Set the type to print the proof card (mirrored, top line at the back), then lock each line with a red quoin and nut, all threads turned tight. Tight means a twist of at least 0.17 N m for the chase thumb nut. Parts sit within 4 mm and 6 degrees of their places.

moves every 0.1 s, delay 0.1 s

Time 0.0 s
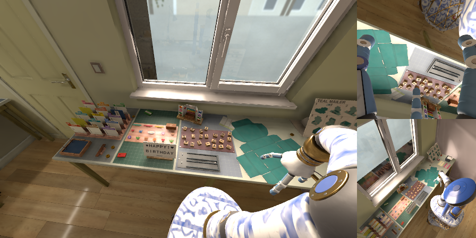C545 R601630292500600500403500523142t500418647i571541647m429541647e540535248 E513545

hold
R501501503t500506500i495497500m505497500
R501502506500501499500t500512500i490494500m510494500
R504507518499504497500t500511500i490494500m510494500
R508513534498508494500t500509499i491495499m509495499
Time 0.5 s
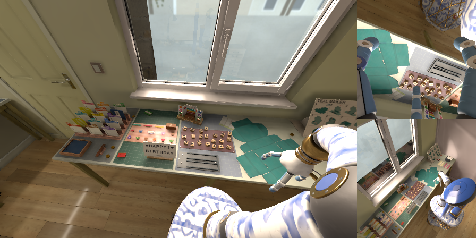C545 R602631294501600500403501525130t500427647i563536647m437536647e541535248 E513545

R513519549497511491500t500506500i491495500m509495500
R514525558497513490500t500505500i490495500m510495500
R514529564497514489500t500506500i490494500m510494500
R515531566496514489500t500507500i490494500m510494500
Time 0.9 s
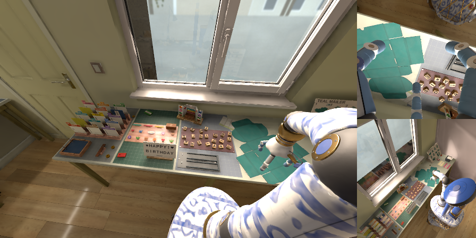C545 R607640315512599493410514540107t500435647i552530647m448530647e553537261 E513545

R515531566496514489500t500508500i490494500m510494500
R515530566495514489500t500508500i490494500m510494500
R515525565495514489500t500508500i490494500m510494500
R515519563494514490500t500508500i490494500m510494500
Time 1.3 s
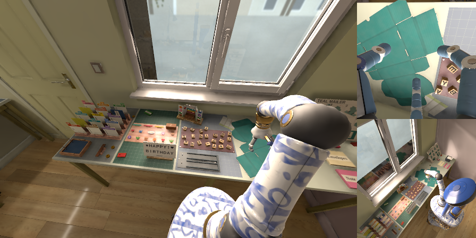C545 R614653343524595480423531556082t500445647i540523647m460523647e567550288 E513545

R513512553495512492500t500508500i489494500m511494500
R510509540497508494500t500511500i490494500m510494500
R506510524498505496500t500512500i495497500m505497500
R503515510t500512500i496498500m504498500
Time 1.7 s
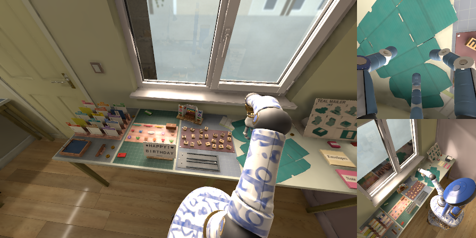C545 R620659363529591469436542564056t500457647i528516647m472516647e570571311 E513545

R501520503t500509500i499499500m501499500
R500522500501500499500t500508497i487492495m513492495
R500519500t500502500i499500500m501500500
R500513500t500505499i495497498m505497498
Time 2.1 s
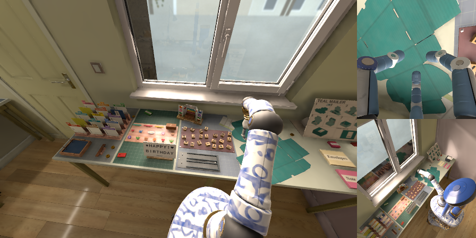C545 R620667365530590468438544565037t500469645i521512645m479512645e571578315 E513545

R500507500t500513496i488493494m512493494
Rt500501501i504502501m496502501
hold
hold
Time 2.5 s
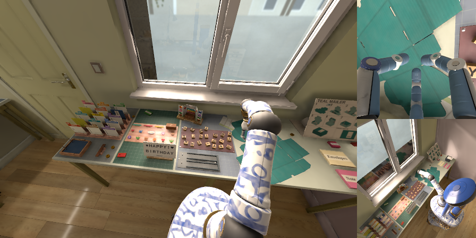C545 R620670365530590469438544565029t500475645i518510644m482510644e571580316 E513545

hold
hold
B503505505
B510516516
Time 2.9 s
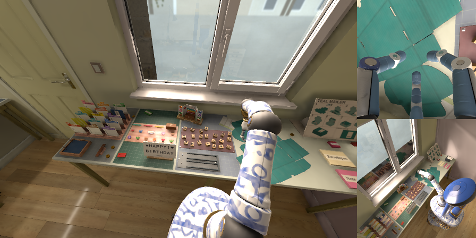C545 R620670365530590469438543565042t500471647i525514646m475514646e571580316 E513545

B517528528
B522536535
B521536535
B516527526
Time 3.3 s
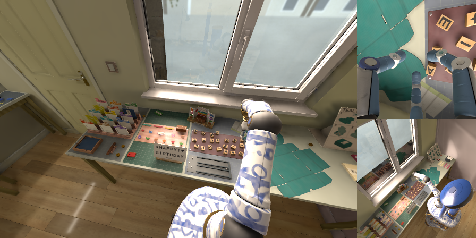C545 R620670365530590469438543565042t500471647i525514646m475514646e574580314 E513545

B508513513
hold
hold
hold
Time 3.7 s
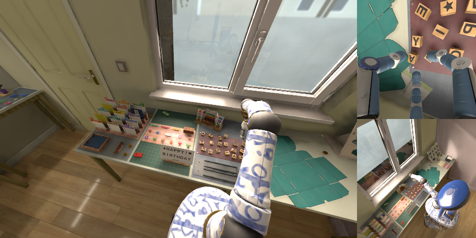C545 R620670365530590469438544565042t500471647i525514646m475514646e571580316 E513545

hold
hold
hold
R500504500
R500510500
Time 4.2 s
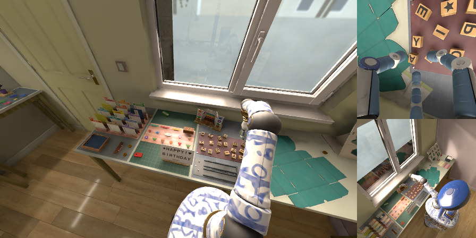C545 R620670365530590469438544565042t500471647i525514646m475514646e571580316 E513545

R500518501
R500523501
R501523501
R501519501
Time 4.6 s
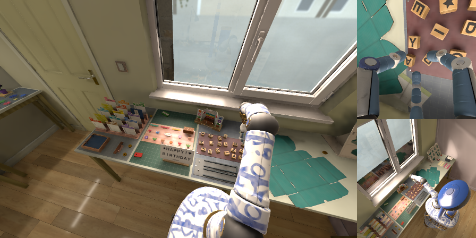C545 R620677365530590469438544565042t500471647i525514646m475514646e572583318 E513545

R500512501
R500506500
R500502500
R500501500
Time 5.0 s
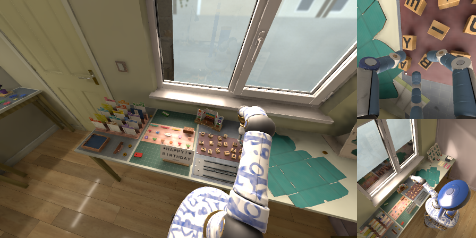C545 R620683365530590469438544565042t500471647i525514646m475514646e572587319 E513545

R500501500
hold
hold
R500502500
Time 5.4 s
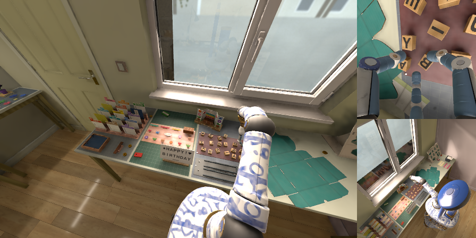C545 R620683365530590469438544565042t500471647i525514646m475514646e572587319 E513545

R500504500
R500507500
R500509500
R500510500
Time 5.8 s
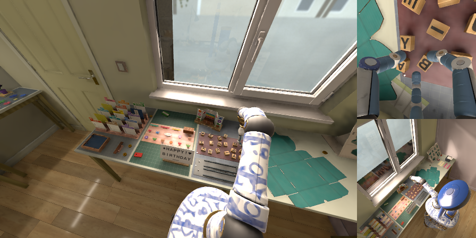C545 R620686365530590469438544565042t500471647i525514646m475514646e572588320 E513545

R500508500t500503500i498499500m502499500
R500505500t500505500i496498500m504498500
R500503500t500505500
Rt500504499i496498499m504498499
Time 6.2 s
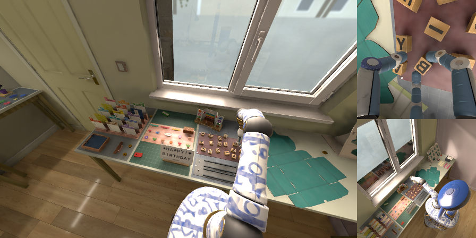C545 R620689365530590469438544565036t500474647i523513646m477513646e573590321 E513545

Rt500511495i486492494m514492494
Rt500517492i478488488m522488488
Rt500512494i481490490m519491490
Rt500491504i501505502m499505502
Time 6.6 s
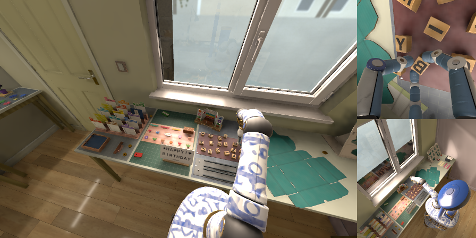C545 R620689365530590469438544565020t500489641i520506644m480506644e573591321 E513545

R500499500t500485507i502506503m498506503
R500495500t500486506i501507503m499507503
R500491500t500496501i499505501m501505501
R499486500
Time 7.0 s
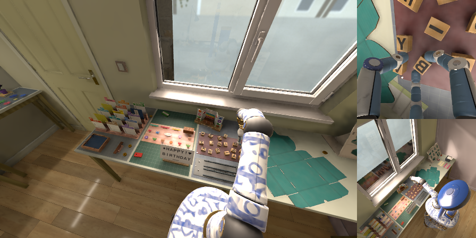C545 R620688365530590469438544565035t500475647i522512648m478512647e573590321 E513545

R499483499i498502500m502502500
R498484497500503500500t500501500
R496488493500509500500i498499499m502500499
R489494482500522500500i497498499m502499499
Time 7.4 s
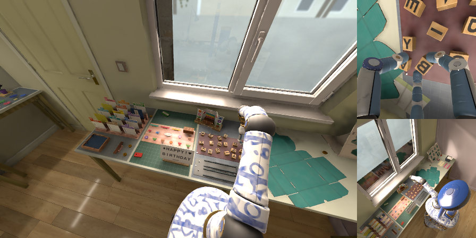C545 R620681365529590468440543567036t500476646i522515648m478515648e572586319 E513545

R482498471500535500500m503498498
R476499462500547500500i497498499m503497499
R473500457499554501500i497498498
R471500455499556501500m503498499
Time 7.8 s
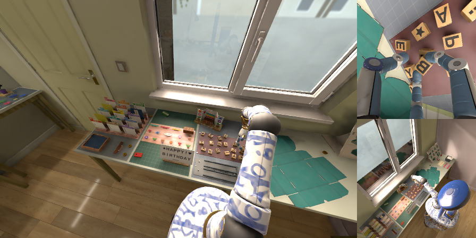C545 R610680351508590458486543589034t500476647i522513648m478513647e572582317 E513545

R471500454500557501500i497498498m503498499
R470499455500558501500i497499499
R471499456500558501500m504499499
R471500456500557502500i496499499
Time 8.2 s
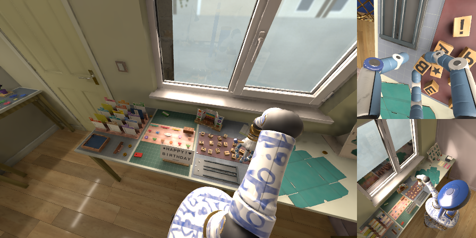C545 R596681332474590467558543570033t500476647i521512646m478512647e575570308 E513545

R472500456500557502500m504499498
R474500459500555501500
R476500463500550501500m504499498
R482502472499537501500
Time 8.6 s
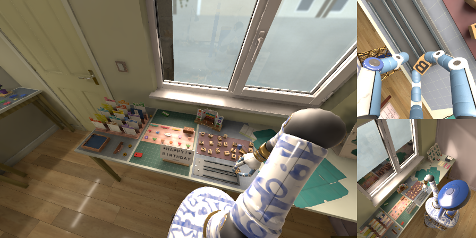C545 R584681316457590498590543506032t500476647i521512646m479511646e575557293 E513545

R489503482499523501500
R495503492500511500500i495499499m505500499
hold
hold
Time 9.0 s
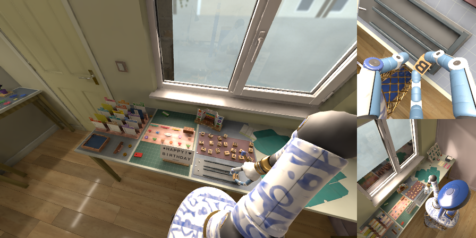C545 R580682309458590511587543478032t500476647i521512647m479511646e575552285 E513545

Rm505500499
hold
hold
R500502500i495500499
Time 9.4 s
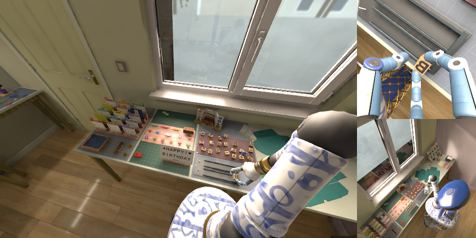C545 R580682310458590511587543478032t500476647i521512647m479512647e575552285 E513545

R500503500500501500500
R500505501m506500499
R500507501500501500500i494499498
R501508500m506499499
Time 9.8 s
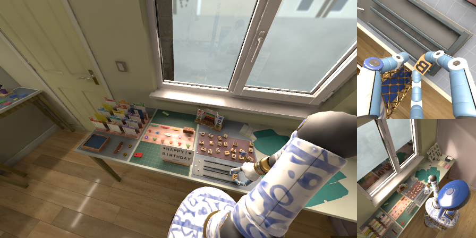C545 R580684310458590511587543477033t500476647i521512647m479512647e576552285 E513545

R502508499
R503507499m506499498
R503506500
R502504500
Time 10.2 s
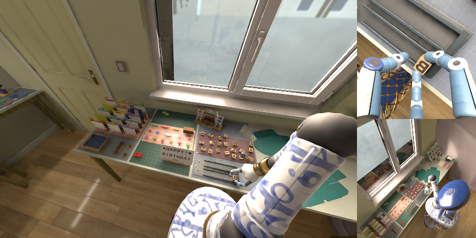C545 R581687309458590511587544477033t500476647i521512647m479512647e579555287 E513545

R501503500t500497500i496500498m504500498
Rt500494500i500503498m500502498
Rm499502498
Ri501503499m499502498
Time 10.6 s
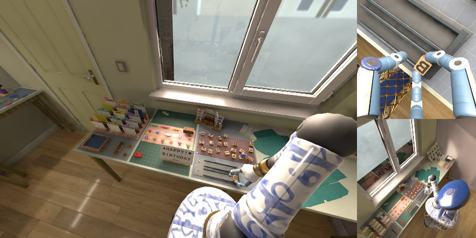C545 R581688310458590511587543477037t500472647i522514646m478513646e580556287 E513545

Rm499501499
Ri502501500m499501500
Ri502500501m498500501
Ri502499501
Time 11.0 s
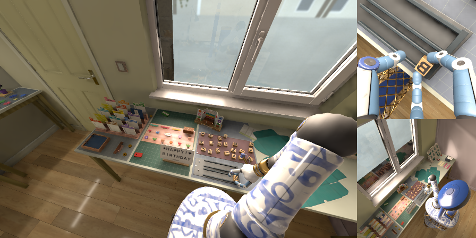C545 R581688310458590511587543477041t500470647i523516645m477515645e580556287 E513545

R501499500i502499501m498500501
R500495500
R500491500
R501487501500499500500
R503485504500496500500
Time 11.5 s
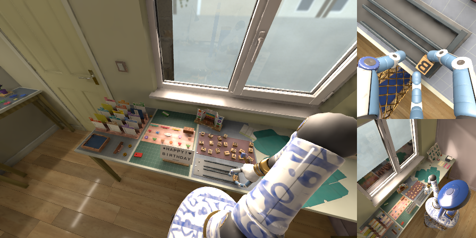C545 R581686310458590511587543477043t500470647i525515646m475515646e579554287 E513545

R509489515500488500500
R517494529499479500500
R525498542499469500500
R531499551500462500500
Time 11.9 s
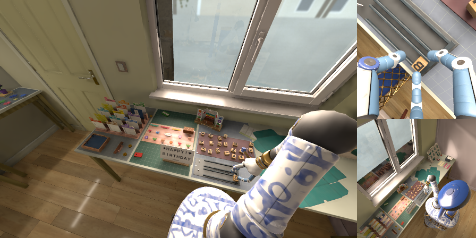C545 R585681316457590503590543493043t500470647i525515646m475515646e576555290 E513545

R534500555500459500500
R534500555500460500500
R531501551501463500500
R526502544501468500500
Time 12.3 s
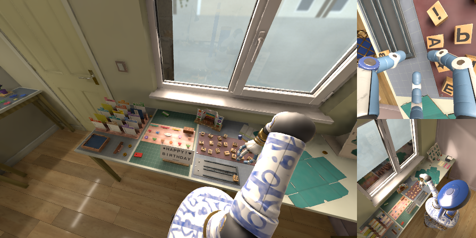C545 R600681338462590478578544543043t500470647i526515646m475515646e581572306 E513545

R517503530501478499500
R509504516501488499500
R504504506
R502504502501499500500
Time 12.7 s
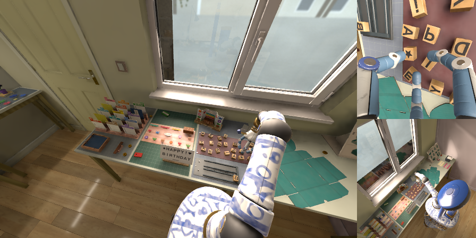C545 R608682351472590466559544568043t500470647i526515646m475515646e582587314 E513545

hold
hold
hold
R500502500
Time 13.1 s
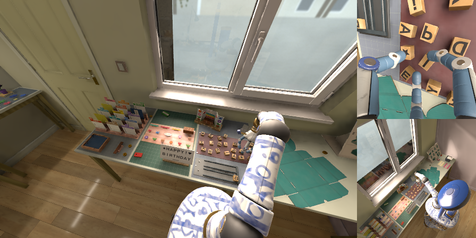C545 R609683351472590467558544569043t500470647i526515646m475515646e583588314 E513545

R500505500
R499507500
R499509500500499500500
R500510500
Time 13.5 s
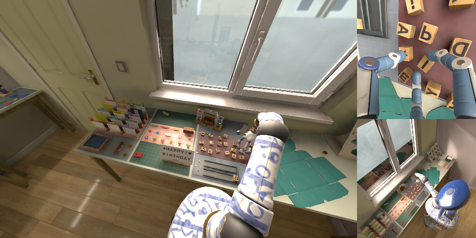C545 R609686351472590467558544569043t500470647i526515646m475515646e583589315 E513545

R500509500t500503500i498499500m502499500
R500505500t500505500i496498500m503498500
R500502500t500505500m503498500
Rt500501500i499499500m501499500
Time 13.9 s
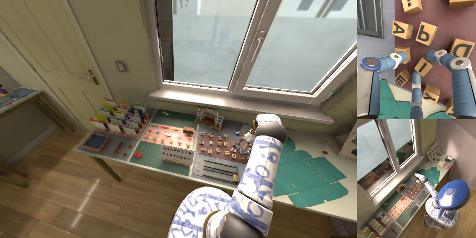C545 R609689351472590466558544569037t500474647i523513646m477514646e583592315 E513545

Rt500507498i491495497m509495497
Rt500515494i481489491m519489491
Rt500519491i475486486m524486486
Rt500494502i500503501m500503501
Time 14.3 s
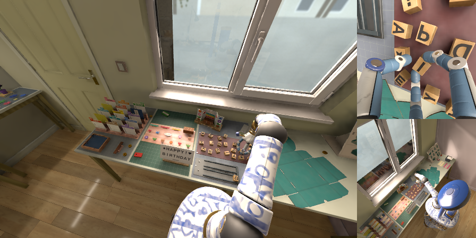C545 R609689351472590466558544569023t500485643i520507645m480507645e583592315 E513545

R500499500i502506503m498505503
R500496500t500485506m498506503
R500491500t500495502i499505501m501505501
R500486499t500500501
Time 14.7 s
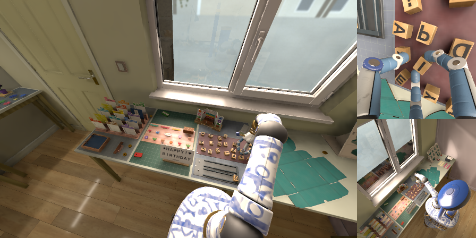C545 R609688351472590467558543569034t500475647i522511648m477511647e583591315 E513545

R499483499i498502499m502502500
R498484497500497500500t500501500i498500499
R495488493500491500500m502499499
R488494484500478500500i498499499m503498499
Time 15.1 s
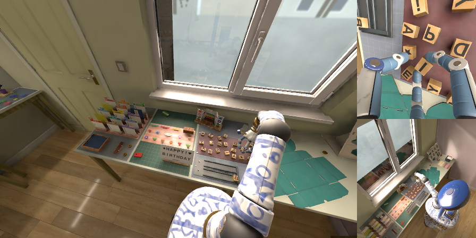C545 R608681350474590466555543571035t500476647i522514647m478514648e582587314 E513545

R481498473499465500500i498498499
R475499465499453500500m503498499
R472499460500446500500
R470499458500443500500i497499499m503498499
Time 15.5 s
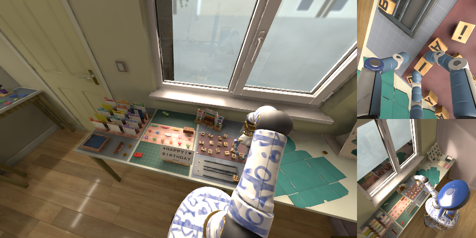C545 R600681338496590457508543590034t500476647i522512647m478512647e573574311 E513545

R470499458499443499500
R470500459499443499500m504499499
R470500460499444500500i496499499
R472500464499450500500m504499498
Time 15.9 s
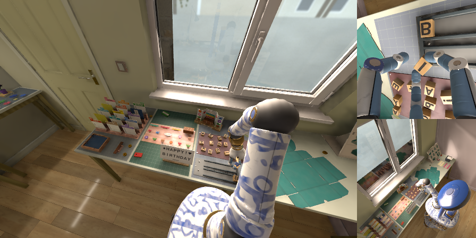C545 R588681320531590469438544565033t500476647i522512647m479511647e557556301 E513545

R476502470499458500500m504500498
R484503480499472500500
R492503489500485500500
R498503496i495499498
